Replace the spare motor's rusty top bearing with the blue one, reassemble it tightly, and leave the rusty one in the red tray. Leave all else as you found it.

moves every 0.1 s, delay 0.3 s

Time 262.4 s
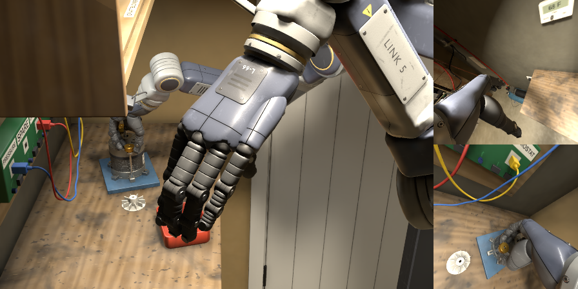C529 R445675568501600500406501534030t514525624i524569625m506570625r491540566l479539559e533655594 L495580374493600506566501575096t515512623i521394624m504394625r487393622l472396602e563592394

R500499501498447500500
R501499501499447501500t501502500i500499500m500499500
R501498500499446501500t501504500i500497500m500496500
R501498500499445500500t500504500e465473499
R501498499499453500500t500504500i500497500m500496500
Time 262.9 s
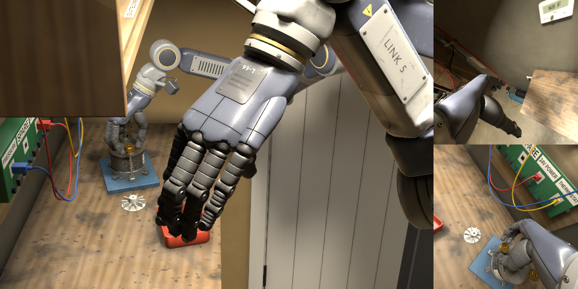C529 R445675568501600501421501439029t515525624i524569625m506569625r491540566l479539559e535648601 L495580374493600506566501575096t515512623i521394624m504394625r487393622l472396602e563592394

R501498499499466501500t500504500i500497500m500496500
R501499499500490501500t500499500i500497501m500496501
R501499499500514500500i500497501m500496501
R502499500501534500500i500496500m500496500e526515508
R502499500501548500500i500494500m500494500
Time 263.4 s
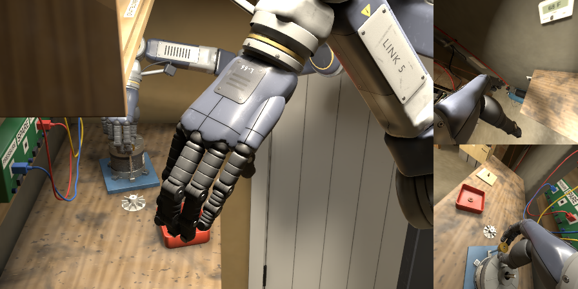C529 R445675569500600500477500403021t515528625i524564625m506563625r491540566l479539559e522639600 L495581374493600505566501575096t515512623i521394624m504394625r487393622l472396602e563592394

R502499500500554501500i500494500m500499500
R502499500500554501500t500505499i499498499m500497498e523528490
R501499500500553500500t501511498i499497498m499494497r499501498l500501498
R501499501500553500500t501515496i498495497m499490495r500500497l501500497
R501499501501554501500i499494498l501501497
